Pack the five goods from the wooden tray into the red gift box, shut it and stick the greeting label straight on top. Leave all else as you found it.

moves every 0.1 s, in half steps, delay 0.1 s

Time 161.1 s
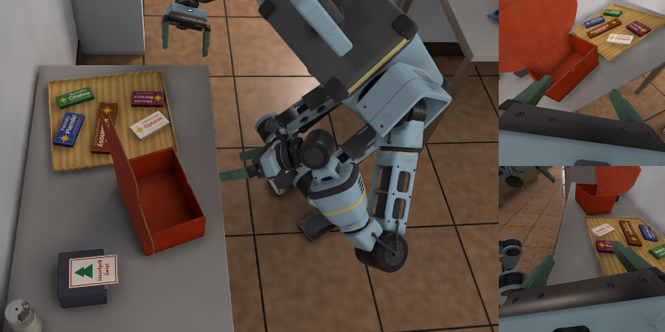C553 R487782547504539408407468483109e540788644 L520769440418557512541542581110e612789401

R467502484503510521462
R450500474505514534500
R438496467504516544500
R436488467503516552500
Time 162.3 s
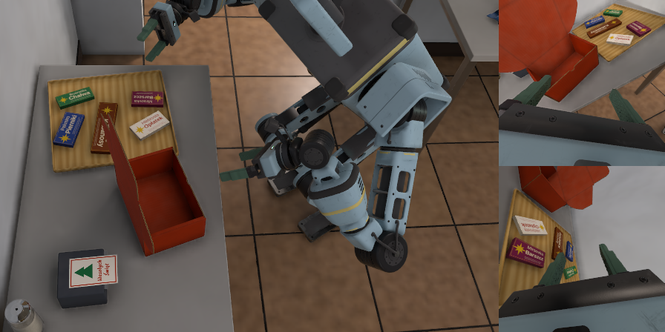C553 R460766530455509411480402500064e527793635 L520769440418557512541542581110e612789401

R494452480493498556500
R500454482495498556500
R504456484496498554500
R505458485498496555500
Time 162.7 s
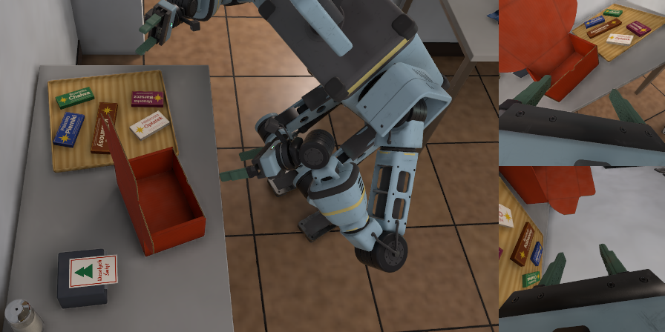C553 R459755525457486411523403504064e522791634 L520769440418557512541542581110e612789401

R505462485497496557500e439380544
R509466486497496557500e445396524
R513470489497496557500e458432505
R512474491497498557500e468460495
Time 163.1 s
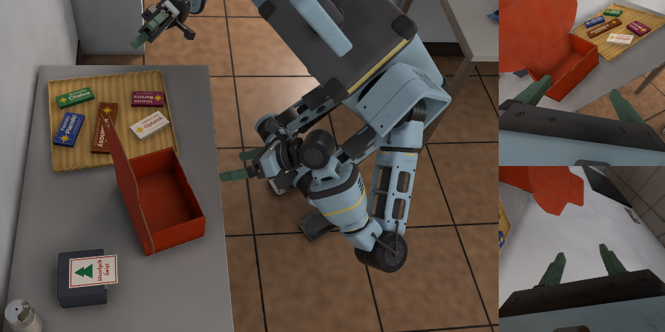C553 R461747522470469410561421507064e511770641 L520769440419557512541542581110e612789401

R510482490499498557500e474482488
R509488490499498557500e477494484
R509494490500498555500
R506498491502500556500
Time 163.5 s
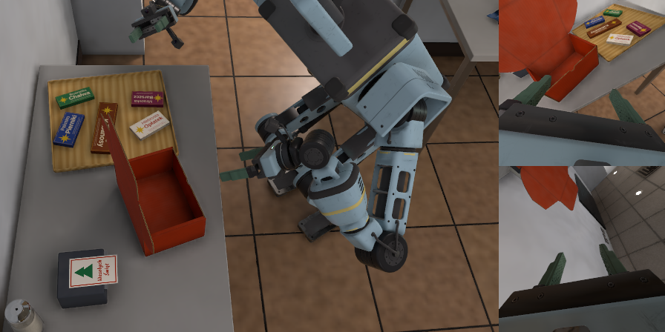C553 R463744520487458410589455509064e505765639 L520769440418557512541542581110e612789401

R504502491502500556500
R502506490500500555500
R500510490500500555500
R496514489502502556500
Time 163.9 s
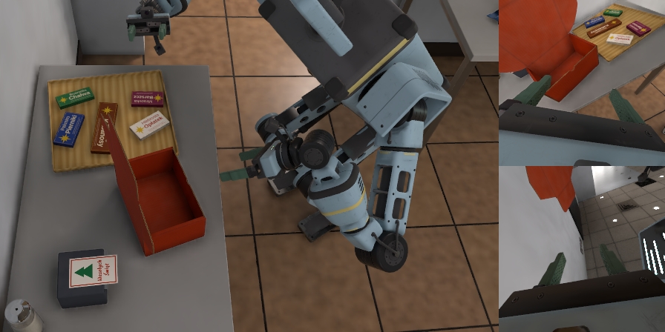C553 R464744518506457410600496508064e500767634 L520769440418557512541542581110e612789401

R494518488502502556500
R492520488501500558500
R489522487499500557500
R485522486500500555500
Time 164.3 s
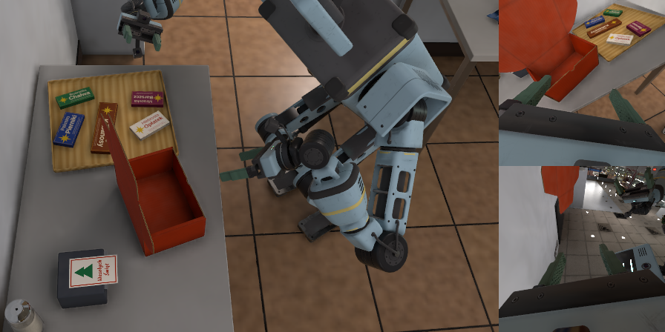C553 R462748515523464410592539508064e496770628 L520769440418557512541542581110e612789401

R485524486500500555500
R483524486500500555500
R481526483500498555500
R480526481502496556500
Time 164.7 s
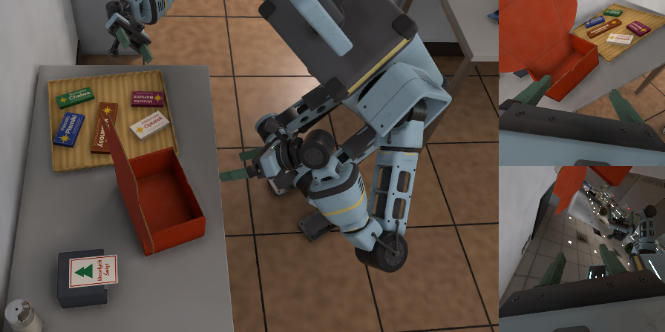C553 R458754512536476410567573508064e491773620 L520769440418557512541542581110e612789401

R480524481502496556500
R480524481500494555500
R480524481500492555500
R480524481502492556500
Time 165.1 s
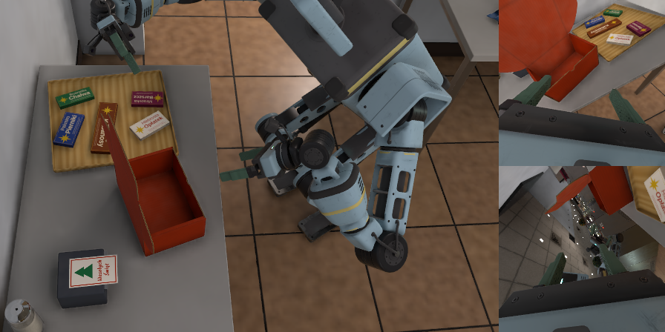C553 R454759508547494412530595510064e485772610 L520769440418557512541542581110e612789401

R480524481504490556500
R479524483504488554500
R481524483504488554500
R483526484506486555500
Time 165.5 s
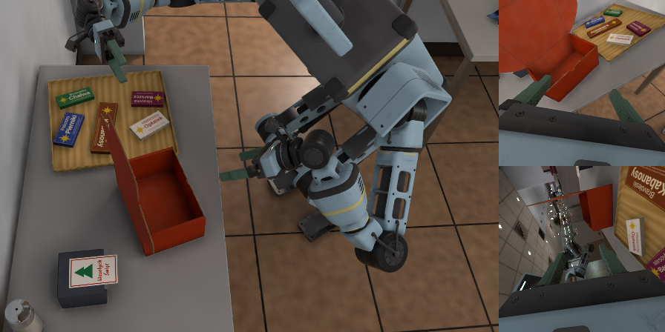C553 R449765504552517416487598513064e480769600 L520769440418557512541542581110e612789401

R483526484508484553500
R483528486509482551500
R485530486511482552500
R484534488513482552500
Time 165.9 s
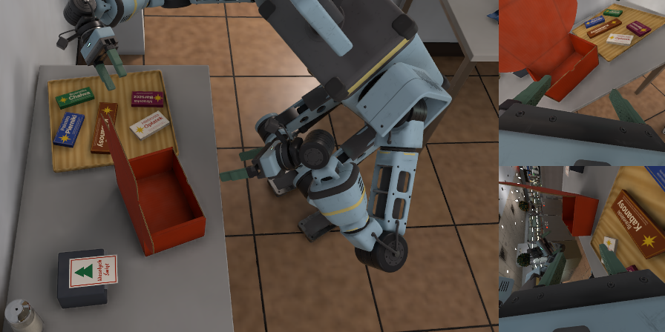C553 R446771501550543425448584514064e476764592 L520769440418557512541542581110e612789401

R486536491515482553500
R485536493515482551500
R485536493515482551500
R485536493515482551500
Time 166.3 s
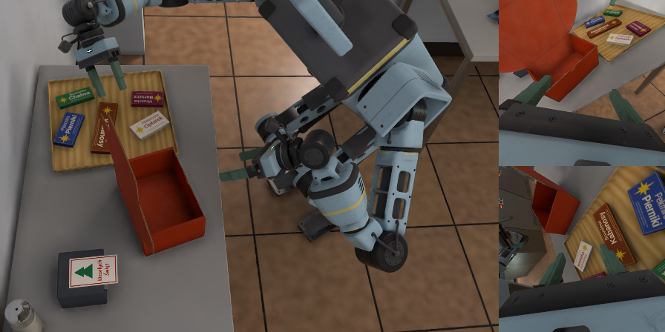C553 R442779499537568437418556511064e474759588 L520769440418557512541542581110e612789401

R483534494515484553500
R481528494513484552500
R481522494512484548500
R485516495510488539500
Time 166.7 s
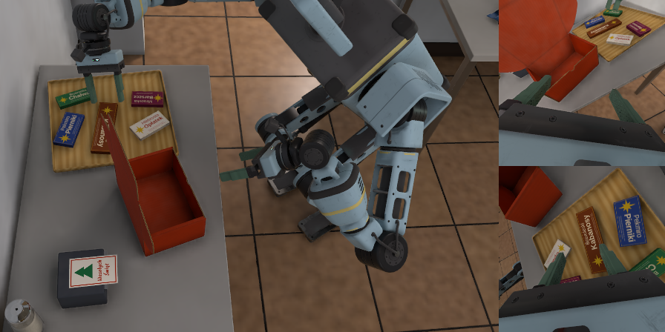C553 R438785497514585449402519503064e473757587 L520769440418557512541542581110e612789401

R489510495507492530500
R494504499504496517500
R498500500
hold
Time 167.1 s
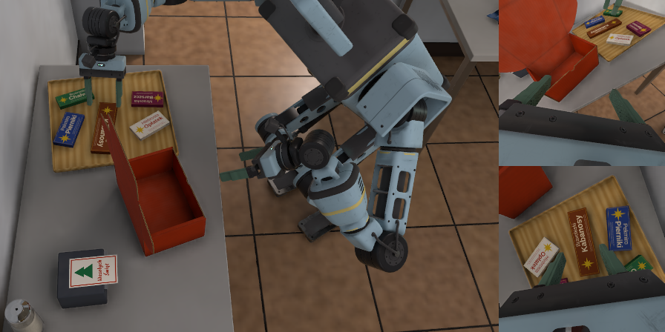C553 R437787496500588453400500498064e473756588 L520769440418557512541542581110e612789401

hold
R499520487500500500497
R496542472
R497558469e499518475
R496560470e501518478
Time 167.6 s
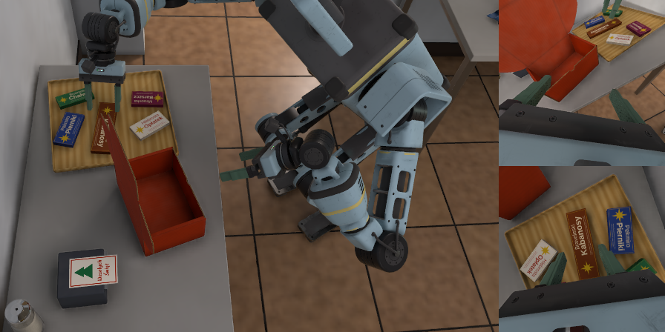C553 R436792493501588453400500498061e473758585 L520769440418557512541542581110e612789401

R499550479
R498536489
R500520498 L500500500
hold
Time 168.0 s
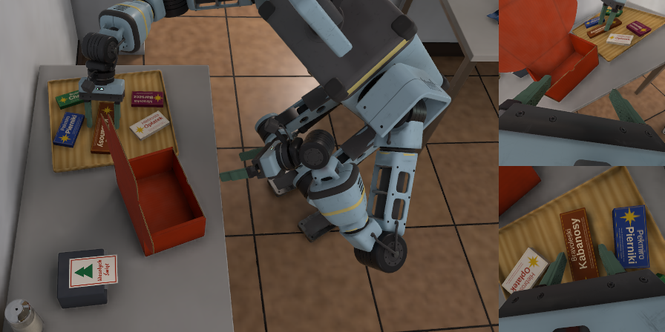C553 R436802489501588453400500498061e474762581 L520769440418557512541542581110e612789400

hold
R498498500500500500496
hold
R500500500500500500496
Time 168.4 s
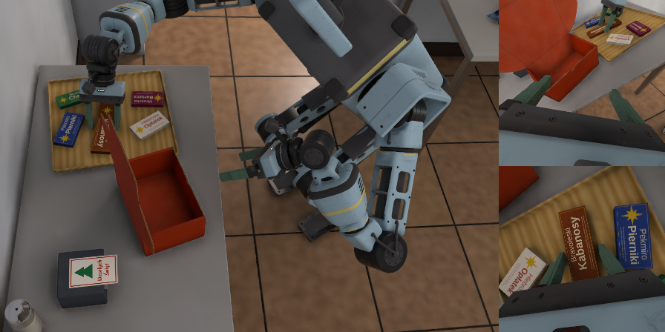C553 R436803489501588453400500498058e474762581 L520769440418557512541542581110e612789401

hold
R500500500500500500496
hold
R500500500500500500496
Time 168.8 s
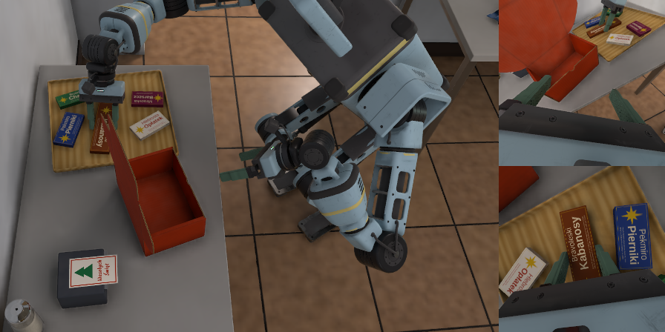C553 R436803489501588453400500498050e474762581 L520769440418557512541542581110e612789401

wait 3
R503478497
R508452494
R520428486500496500500
R534418479498488500500
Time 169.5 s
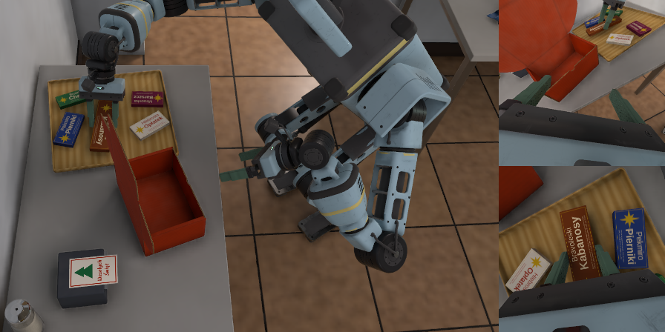C553 R436798488501588453400500498050e473760581 L520769440419557512541542581110e612789401

R551424464498478500500
R564440453500470500500
R571454438500468500500
R571462432500470500500
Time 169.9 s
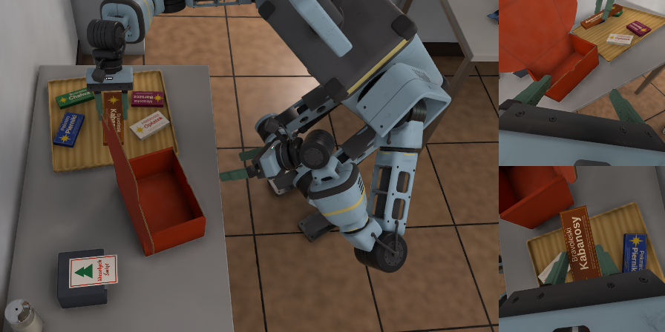C553 R447783481508588453401500483050e472754575 L520769440418557512541542581110e612789401

R568472425500474500500
R561480420500480500500
R554488414500486500500
R549492409500488500500
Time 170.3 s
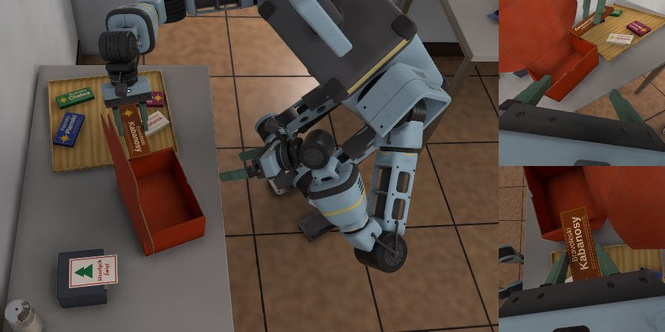C553 R462776465517588456407500464050e473751560 L520769440419557512541542581110e612789401

R546498406500492500500
R542502405
R539504410498498500500
R538500416
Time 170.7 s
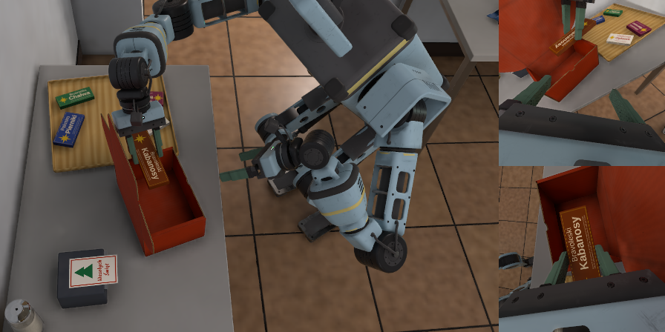C553 R472776444520588458409500458050e480747540 L520769440419557512541542581110e612789401

R530498433
R523500454
R509500477
hold
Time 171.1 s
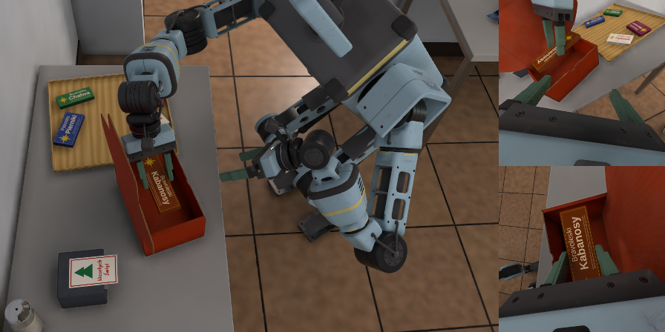C553 R479776429520588457409500458050e488744525 L520769440418557512541542581110e612789401

hold
hold
R500522500
R500546500
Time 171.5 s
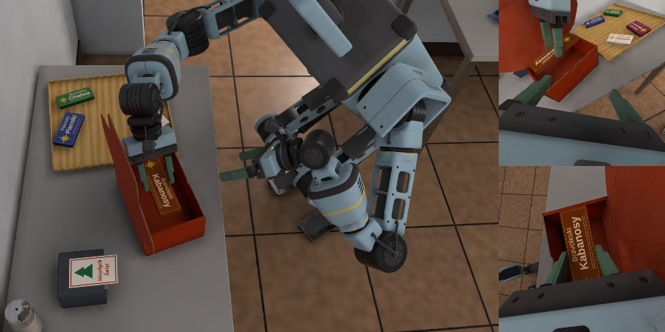C553 R479776428520588457409500458050e489744525 L520769440418557512541542581110e612789401

R500566500
R500574500
R500578500
R498574502
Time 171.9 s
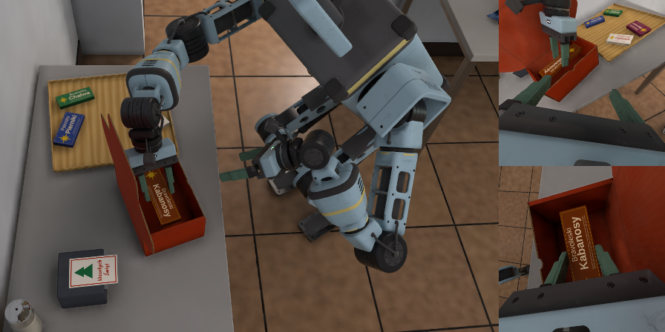C553 R479789428520588457409500458050e489751526 L520769440419557512541542581110e612789401

R498560500
R500542500500500500516
R502520500
hold
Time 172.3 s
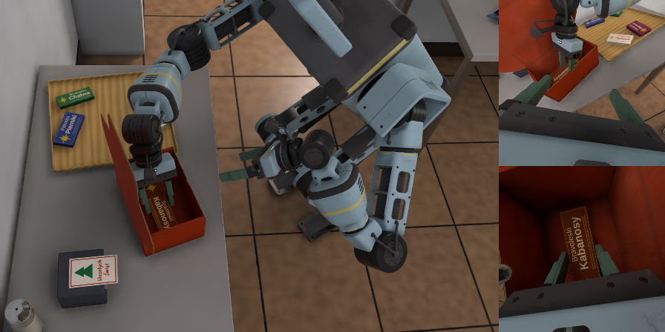C553 R479803428520588457409500458056e490758526 L520769440419557512541542581110e612789401

hold
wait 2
R496480507
R493456515
R488430526
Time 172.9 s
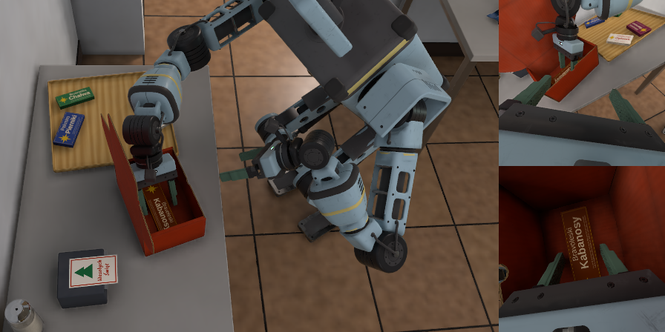C553 R479802429520588457409500458066e489757527 L520770440418557512541542581110e612789401

R486418536
R479414547500502500500
R475420556500504500500
R468440569500508500500
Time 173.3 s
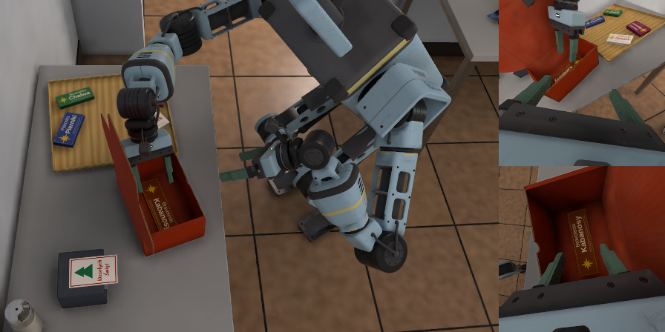C553 R475785436519588457409500458066e483751534 L520769440418557512541542581110e612789401

R461460581498512500500
R457480589496516499500
R453494590496518499500
R444502586496520499500
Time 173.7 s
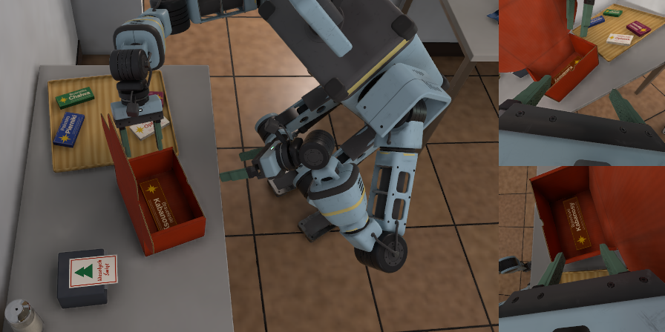C553 R467775454515587453406499467066e475749552 L520769440418557512541542581110e612789401

R435508580497520497500
R428512572497520497500
R423516567496520499500
R418520561496520499500
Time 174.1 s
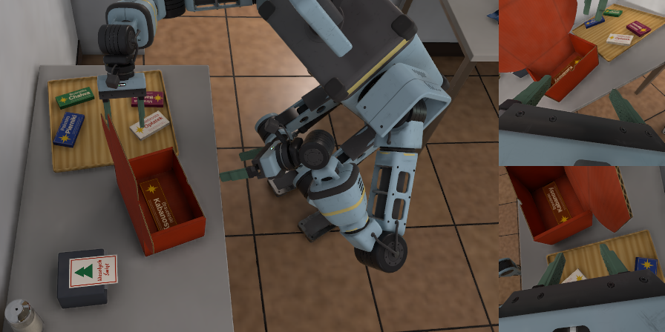C553 R453776471509585449402499482066e472752569 L520769440418557512541542581110e612789401

R412522554496520499500
R411526548496520499500
R410526543496520501500
R410524543496520501500
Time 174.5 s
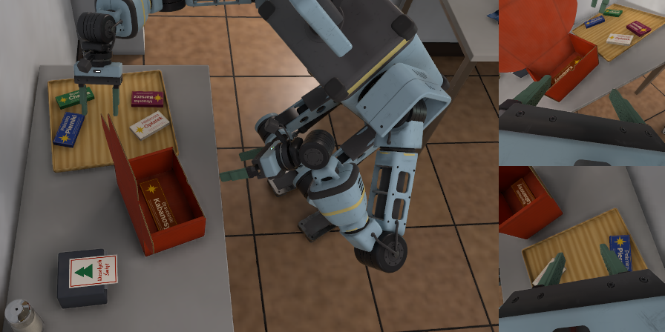C553 R434781484501584445400500497066e472754578 L520769440418557512541542581110e612789401

R417524539496518499500
R436520530498514500500
R456514521498510502500
R477506511
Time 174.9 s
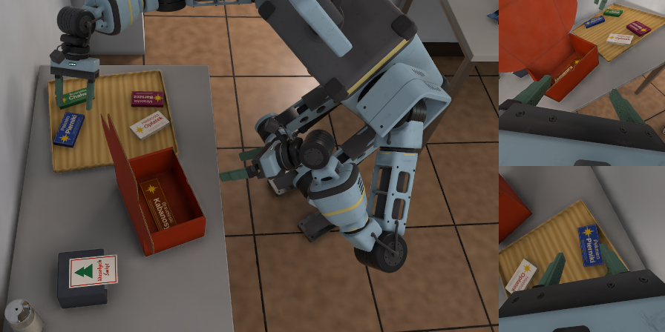C553 R417786492495582443401500510066e472755578 L520769440419557512541542581110e612789401

R493502505500502500500
hold
hold
hold
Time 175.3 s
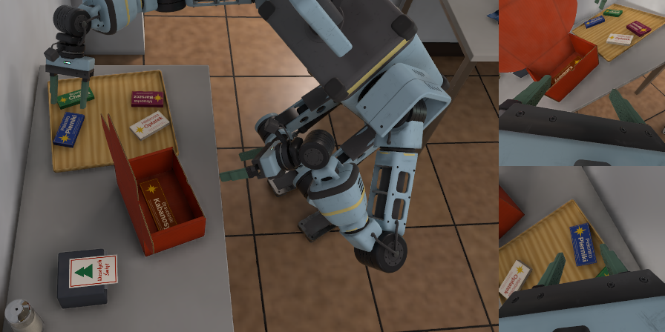C553 R414787493493582443401500513066e472755578 L520769440418557512541542581110e612789401

hold
R497520485500500500496
R496542470
R496556464
R495558468
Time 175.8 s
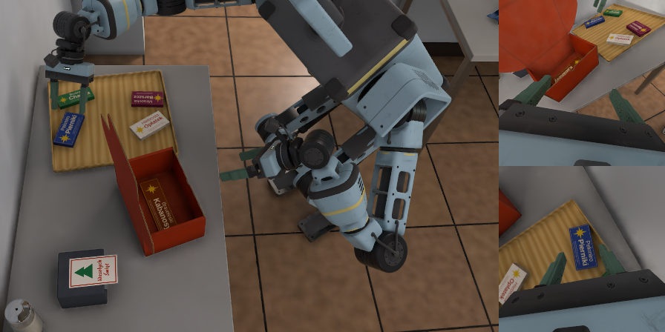C553 R413792490493582443401500512062e472757575 L520769440418557512541542581110e612789401

R497550479
R498538489
R499518496
hold
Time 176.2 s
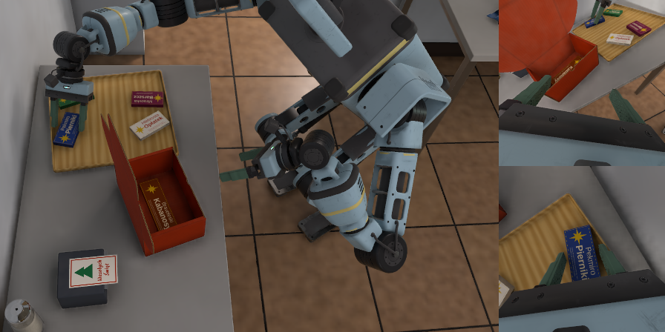C553 R413802485493582443401500512062e474760569 L520769440419557512541542581110e612789401

hold
R500500500500500500496
hold
hold
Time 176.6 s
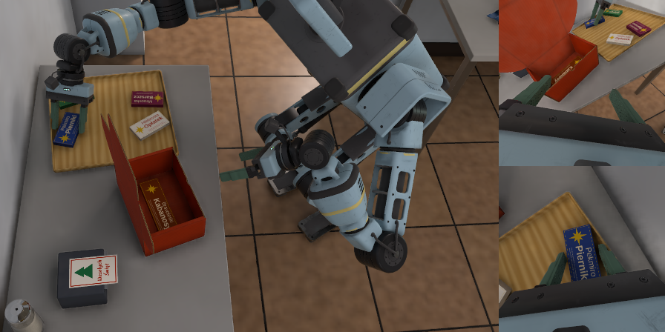C553 R413803485493582443401500512058e474761568 L520769440418557512541542581110e612789401

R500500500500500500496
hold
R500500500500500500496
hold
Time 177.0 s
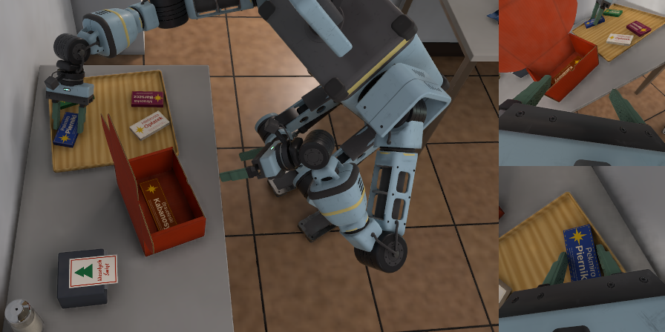C553 R413803485493582443401500512052e474761568 L520769440418557512541542581110e612789401

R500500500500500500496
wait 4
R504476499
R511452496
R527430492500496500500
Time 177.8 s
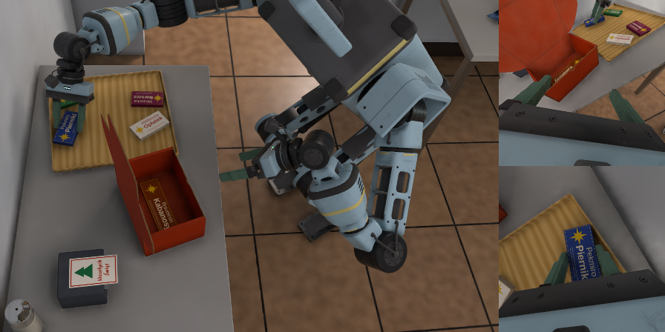C553 R413800485493582443401500513051e473760569 L520770440419557512541542581110e612789401

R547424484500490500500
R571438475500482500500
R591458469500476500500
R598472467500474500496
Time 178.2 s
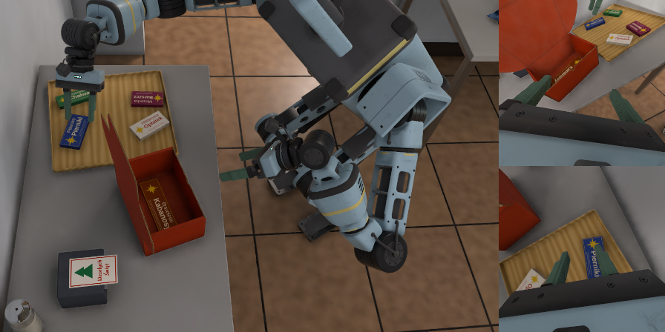C553 R426785480498582443400499503048e472756572 L520769440418557512541542581110e612789401

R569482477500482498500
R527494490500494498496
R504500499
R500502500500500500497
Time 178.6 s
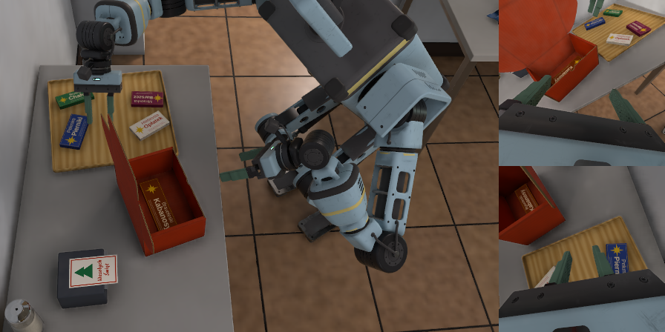C553 R437782477504582443400500493040e472756573 L520769440418557512541542581110e612789401

hold
R498500502500500500506
R487502511500504500500
R472506522500508500512
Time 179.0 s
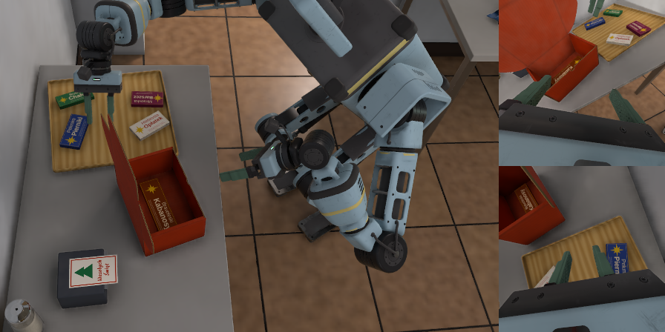C553 R437782477504582443400500493043e472756573 L520769440418557512541542581110e612789401

R455512535500512500500
R443514544500514500509
R438514547500516500500
R443512542500516500505
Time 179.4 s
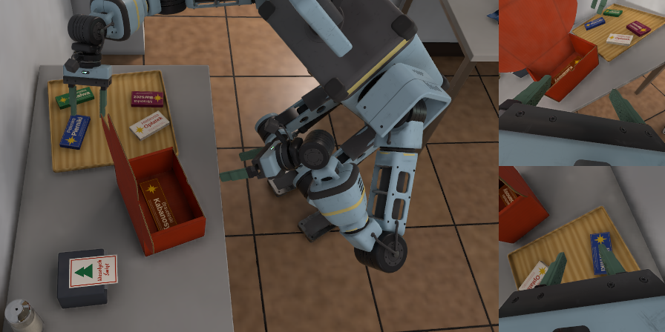C553 R427785485499582443400500502061e472756577 L520769440418557512541542581110e612789401

R455510535500512500500
R470506524500508500500
R485502513
R495500503
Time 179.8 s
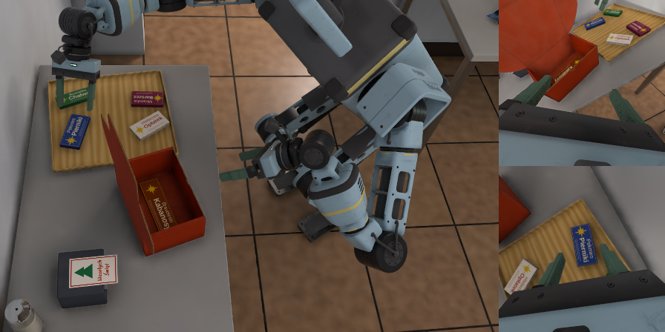C553 R418787492494582443401500511066e472756579 L520769440418557512541542581110e612789401

hold
hold
R499520485500500500497
R496542470
R496558464
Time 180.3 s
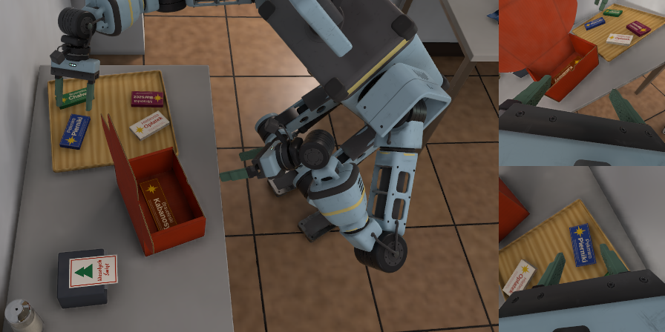C553 R417788491494582443401500511066e472756578 L520769440418557512541542581110e612789401

R495560468
R497552477
R499536487
R499520496
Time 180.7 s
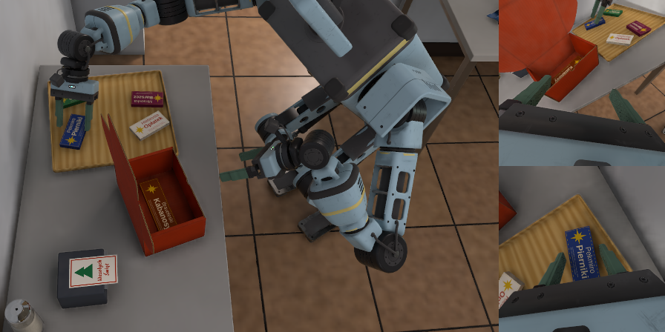C553 R417800484494582443401500511063e473761571 L520769440419557512541542581110e612789401

hold
hold
R500498500500500500496
hold
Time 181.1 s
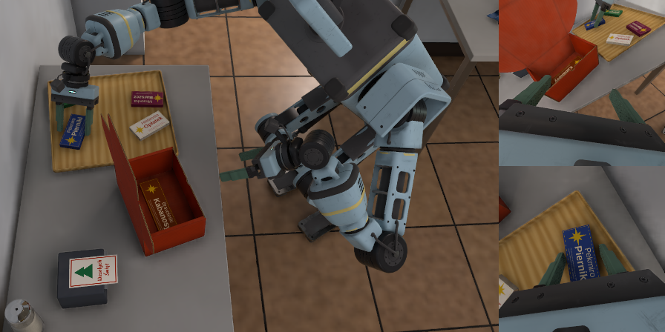C553 R417803484494582443401500511063e474762570 L520769440418557512541542581110e612789401

R500498500500500500496
R500500500500500500496
hold
R500500500500500500496
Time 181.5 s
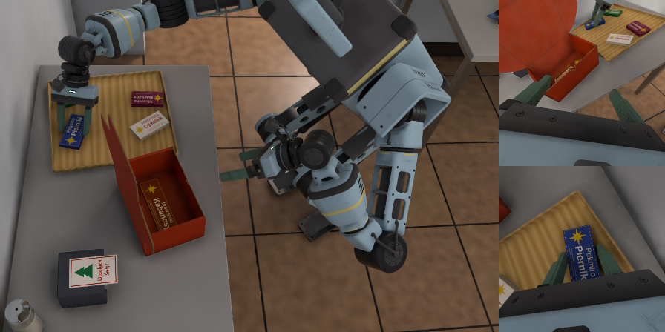C553 R417803484494582443401500511055e474762570 L520769440418557512541542581110e612789401

hold
R500500500500500500496
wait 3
R500500500500500500506
hold
hold
R504478499
R511454498
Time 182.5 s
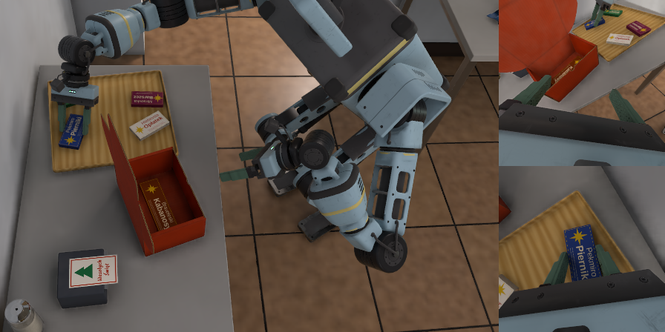C553 R417803484494582443401500511051e474762570 L520769440418557512541542581110e612789401

R522432493500496500500
R540426488500490500500
R564434482500480500500
R583450476500472500500
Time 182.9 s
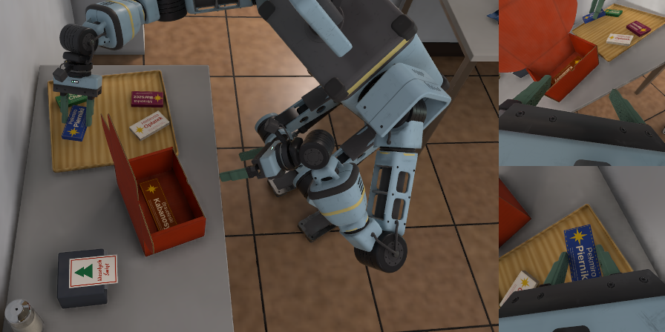C553 R422790482496582443400500507051e473757572 L520769440418557512541542581110e612789401

R591460469498468500500
R593466468500468498500
R593472462500470498500
R589474452500472500500
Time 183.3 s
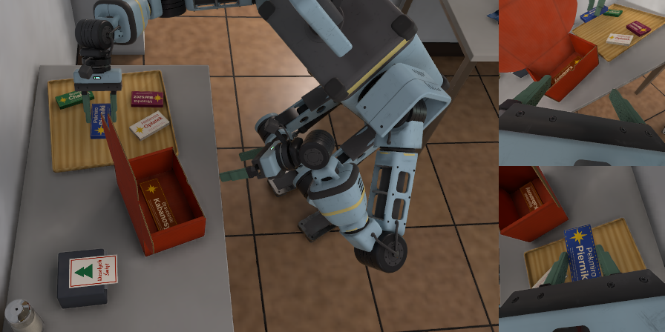C553 R441780476508582443401500485051e472755572 L520769440418557512541542581110e612789401

R583478443500474500500
R578482436500476500500
R568490427500482500500
R557496419500486500500
